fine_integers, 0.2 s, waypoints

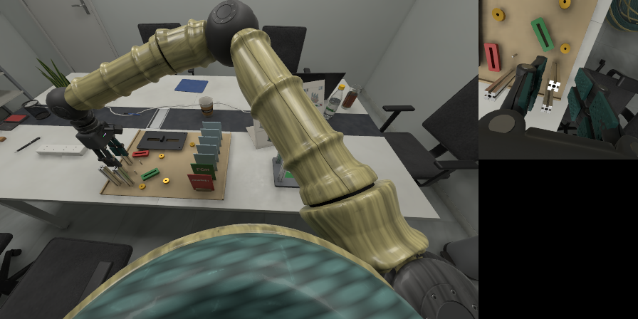R 648 324 205, -1 -1 -100, -95 30 0, 42. Base. Head -15 51. Camera 124 -19 710, 61 -16 -78, -26 -97 0
64759,32420,20516,18467,-25243,75,4245,0,0,0,-2602,8901

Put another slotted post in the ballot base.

65531,35319,19516,18600,-25226,-62,4245,4,1,1,-2586,8895
